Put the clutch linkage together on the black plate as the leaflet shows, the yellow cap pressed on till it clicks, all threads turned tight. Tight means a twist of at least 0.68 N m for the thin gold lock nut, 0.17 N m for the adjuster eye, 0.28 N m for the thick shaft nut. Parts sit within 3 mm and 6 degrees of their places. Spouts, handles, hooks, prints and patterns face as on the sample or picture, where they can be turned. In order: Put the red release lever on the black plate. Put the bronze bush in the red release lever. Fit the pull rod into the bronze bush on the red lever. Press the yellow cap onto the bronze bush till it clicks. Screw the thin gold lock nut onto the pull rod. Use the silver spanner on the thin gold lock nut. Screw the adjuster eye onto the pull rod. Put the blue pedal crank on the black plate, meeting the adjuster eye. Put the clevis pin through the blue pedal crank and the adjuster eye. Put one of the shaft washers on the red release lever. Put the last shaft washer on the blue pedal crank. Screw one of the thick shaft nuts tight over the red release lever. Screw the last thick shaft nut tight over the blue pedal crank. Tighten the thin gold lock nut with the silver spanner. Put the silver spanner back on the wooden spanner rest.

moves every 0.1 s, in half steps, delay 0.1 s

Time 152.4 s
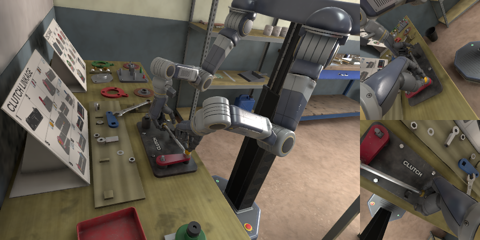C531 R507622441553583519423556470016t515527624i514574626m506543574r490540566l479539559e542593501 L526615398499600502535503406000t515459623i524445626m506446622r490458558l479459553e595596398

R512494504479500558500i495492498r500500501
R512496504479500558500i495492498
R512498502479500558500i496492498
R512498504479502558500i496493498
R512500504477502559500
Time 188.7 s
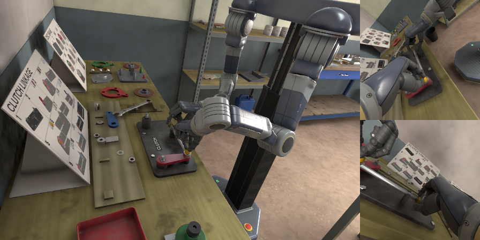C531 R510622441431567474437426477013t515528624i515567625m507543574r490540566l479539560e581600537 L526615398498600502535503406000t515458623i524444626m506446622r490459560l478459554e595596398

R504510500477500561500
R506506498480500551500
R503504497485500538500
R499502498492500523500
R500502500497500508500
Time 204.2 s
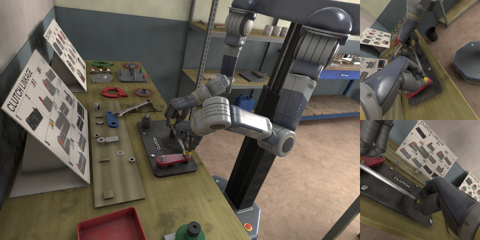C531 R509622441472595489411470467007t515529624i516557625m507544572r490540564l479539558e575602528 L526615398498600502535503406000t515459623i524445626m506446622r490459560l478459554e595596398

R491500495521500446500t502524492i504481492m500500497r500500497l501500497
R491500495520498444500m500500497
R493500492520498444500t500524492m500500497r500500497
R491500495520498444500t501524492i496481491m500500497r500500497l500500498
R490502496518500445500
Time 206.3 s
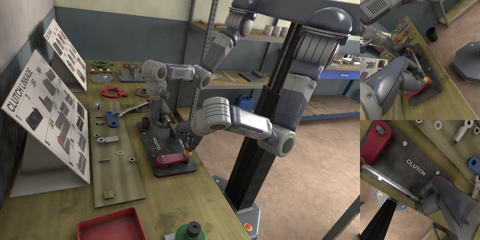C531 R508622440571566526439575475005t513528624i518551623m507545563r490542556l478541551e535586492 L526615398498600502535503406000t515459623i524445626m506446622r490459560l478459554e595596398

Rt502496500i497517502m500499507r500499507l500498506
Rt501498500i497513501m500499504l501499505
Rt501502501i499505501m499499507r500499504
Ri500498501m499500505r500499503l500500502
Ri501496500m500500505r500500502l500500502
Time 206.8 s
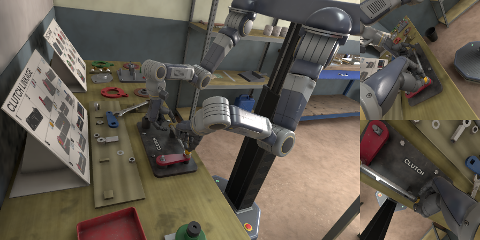C531 R507622440570566526438575476017t515525624i514571625m506543570r490540563l479539557e535586492 L526615398499600502535502406000t515459623i524445626m506446622r490459560l478459554e595596398

R500500500499500503500t500501500r500500502
R502500499495500515500l500500502
R503498501490500528500i500499500
R508496503485500538500
R508494503482500546500
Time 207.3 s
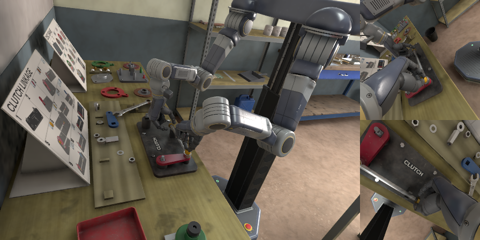C531 R507622440563574523431567473014t515527625i515567625m507543574r490540566l478539559e538589495 L526615398499600502535503406000t515459623i524445626m506446622r490459560l478459554e595596398

R510494503482500551500l501500500
R510496503482500551500
R510498503481500549500
R510498503481500549500
R508498503482502551500
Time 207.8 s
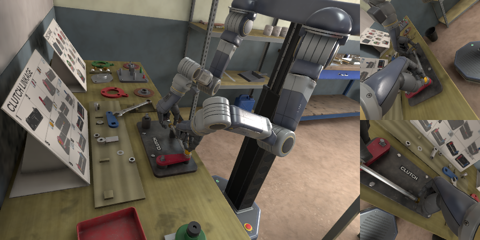C531 R508622441518598506408519465014t515526625i515567625m507543574r490540566l479539559e557600512 L526615398499600502535503406000t515459623i524445626m506446622r490459560l478459554e595596398

R510500503482502551500
R510502503483500548500
R508502503484500545500
R507502501485500538500
R506502500490500528500
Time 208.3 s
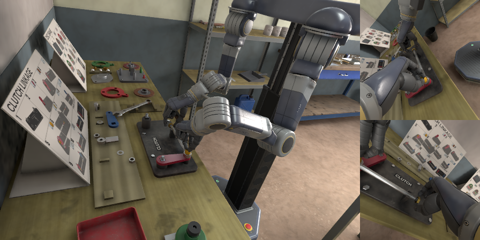C531 R509621441473596489410471467014t515527625i515567625m507543574r490540566l479539559e574602527 L526615398499600502535503406000t515459623i524445626m506446622r490459560l478459554e595596397

R503502501
hold
hold
R498500501503500497500t500503500i500498500
R498500501503500492500t500506500i500495500
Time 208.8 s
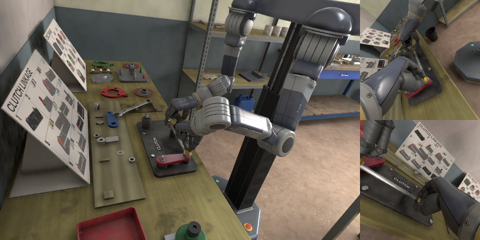C531 R509621441465593486413463468014t515527625i515567625m507543574r490540566l479539559e576602529 L526615398499600502535502406000t515459623i524445626m506446622r490459560l478459554e595596397

hold
Rt500505500i500495500
Rt500500499i501495500
Ri501495500
Rt500507498i501495498
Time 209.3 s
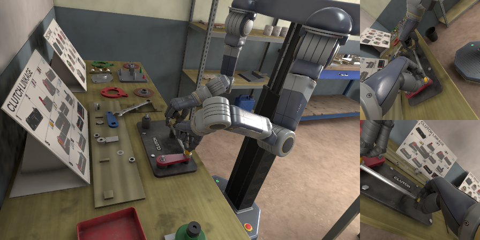C531 R509621441468594487412466467008t515530625i516561626m507543574r490540566l479539559e575602528 L526615398498600502535502406000t515459623i524445626m506446622r490459560l478459554e595596398

R499500498501500497500t501516496i501489496m500500497r500501498l500500498
R496500500505500485500t502524493i503483493r500500497
R493500499511500474500i503482493m500500497l501500497
R492498497512500467500m500500497r500500497
R492498497512500465500m500500497r500500497l501500498
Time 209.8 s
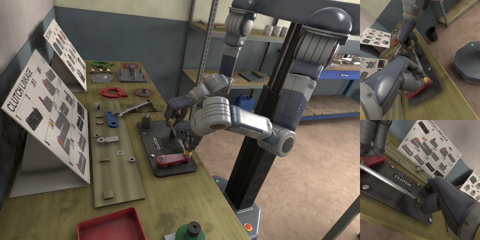C531 R509622441478597491409476466005t515532624i516560625m507544571r491540563l479539557e571603525 L526615398498600502535502406000t515459623i524445626m506446622r490459560l478459554e595596398

R492500497512498467500m500500497l500500498
R492500497514498466500m500500497r499500497l500500498
R493500499513500464500
R495500498513500464500i503484494m500500497r500501497l500500498
R495500498512500467500
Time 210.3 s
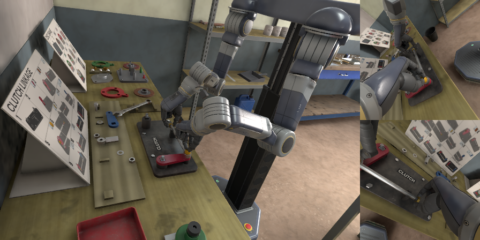C531 R508622441510599503407510465006t515531625i516559625m507544567r490540559l479540554e558601513 L526615398499600502535503406000t515459623i524445626m506446622r490459560l478459554e595596398

R495502498512500467500m500500497r500501498l500501498
R494502496513500464500
R494502496513500464500
R495502498512500465500m500501499r500501499l500501499
R495502498512500467500
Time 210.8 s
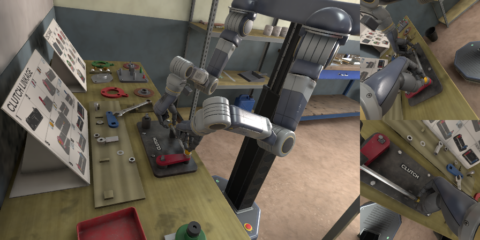C531 R508622441544588516417547469006t516531625i517559625m507544564r490541557l479541552e544594501 L526615398499600502535502406000t515459623i524445626m506446622r490459560l478459554e595596398

R495504498512500467500
R497504497510498468500t502523492r499502499
R497500499507500480500
hold
hold
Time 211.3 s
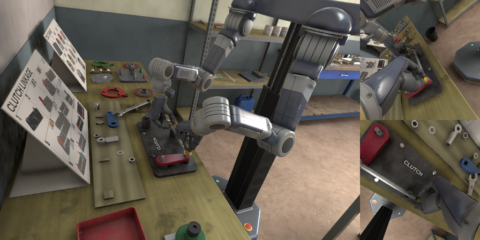C531 R508622441564573523431568474006t516531625i517559625m507545563r490543556l478541551e538589495 L526615398499600502535502406000t515459623i524445626m506446622r490459560l478459554e595596398

hold
Rt501517495i501488496
Rt500506499i500496499
Rt500499500i500501500
Rt500498500i500502500
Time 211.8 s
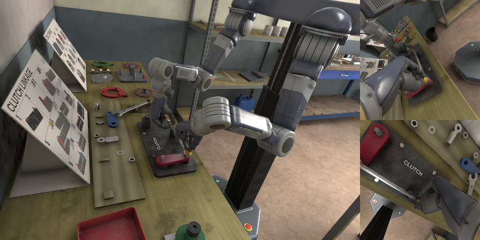C531 R508622440563574523431568474008t516529625i516560625m507545563r490543556l478541551e538589495 L526615398499600502535503406000t515459623i524445626m506446622r490459560l478459554e595596398

Rt500497499i500503500
Rt500497500i500504500
Rt500497500
Rt500498500m500499503r500498502l500499502
Rt500500499i500502500m500499507r500499504l501497503
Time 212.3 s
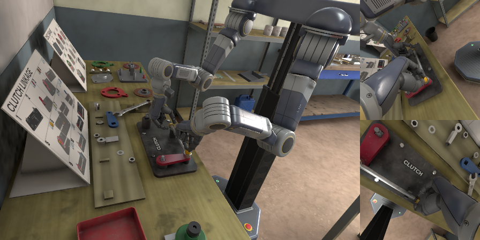C531 R508622441564573523431568474014t515525625i516564625m507545563r490543556l478541551e537589495 L526615398499600502535503406000t515459623i524445626m506446622r490459560l478459554e595596398

Ri499501500m499498507r500498507l501498505
Rt500501500i499501501m499499507
R502500499496500512500m500500502r500500504
R504498500491500525500m500500502r500500502l500500502
R508496503487500538500m500500502r500500502
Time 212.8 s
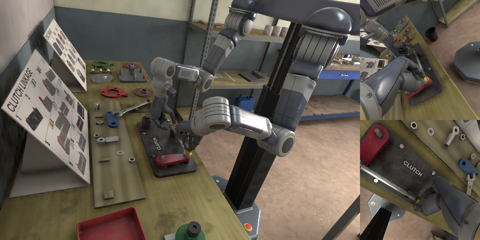C531 R508622440559578522427563472014t515526625i515566626m506543571r490541563l479539556e538590496 L526615398499600502535503406000t515459623i524445626m506446622r490459560l478459554e595596398

R508496503483500548500r500500502l500500502
R510496503480500551500m500501502r500500502
R510496504480500551500l501500502
R510498504482500551500m500501501r500499501
R510500503482500551500
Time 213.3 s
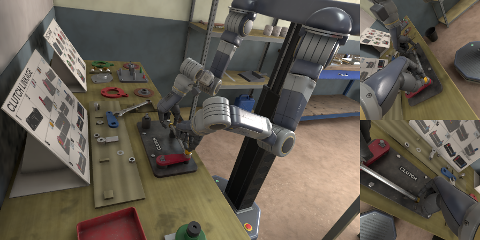C531 R508622441513599504407514465014t515526625i515566626m506543574r490541566l479539559e557600512 L526615398499600502535503406000t515459623i524445626m506446622r490459560l478459554e595596398

R510500503481500553500
R510500504481500553500t500501500
R509502505480502551500
R508504503482502551500
R507504501485500543500
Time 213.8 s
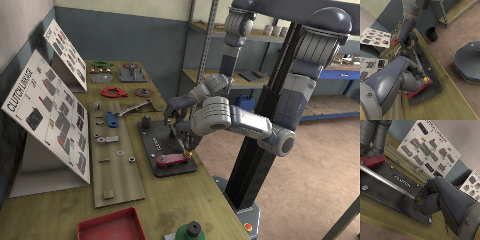C531 R509621441465593486413463468013t516527625i515566626m506544574r490540566l479539560e576602529 L526615398498600502535503406000t515459623i524445626m506446622r490459560l478459554e595596397

R506504500490498532500
R502504499494500518500
hold
hold
hold
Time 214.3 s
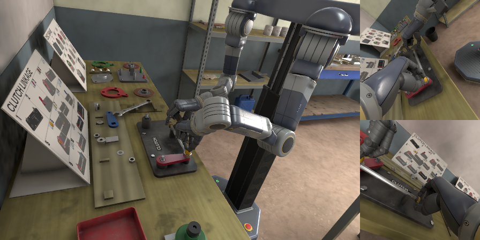C531 R509622441452586481420448470013t516527625i515566626m506544574r490540566l479539560e580601533 L526615398499600502535502406000t515459623i524445626m506446622r490459560l478459554e595596397

Rt499505500i500494500
R500500500t499506500i500493500
R500500500501500502500t500506500i501492500
Rt500501499i501492499
Rt500507498i501493498
Rt501515495i502487495m500500498r500500498l500500498
Rt502523493i503481492m500500497r500500497
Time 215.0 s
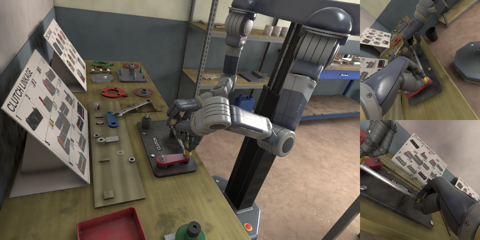C531 R509622441451585481420448470007t515530625i516559626m506544574r490540566l479539559e580601533 L526615398498600502535502406000t515459623i524445626m506446622r490459560l478459554e595596397

R500500500501500497500t502524492i504480492l501500497
R497498499505500485500m500500497r500500497l501501497
R493496499510500472500m500500497r500500497
R494496496512500465500t501522492m500500497l500500498
R494498496513500464500m500500497r500500497l500500498
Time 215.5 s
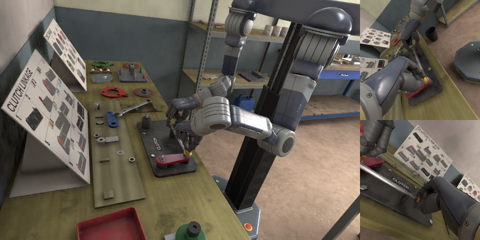C531 R509621441467593487412464468006t516531625i519559626m506544569r490540561l479540555e575602528 L526615398498600502535502406000t515459623i524445626m506446622r490459560l478459554e595596397

R494498496513498464500
R494498496513498462500t501522492m500500497r500501497l500501498
R494500496513500462500
R494500496513500464500m500500497r500501498l500501498
R496500495515498463500
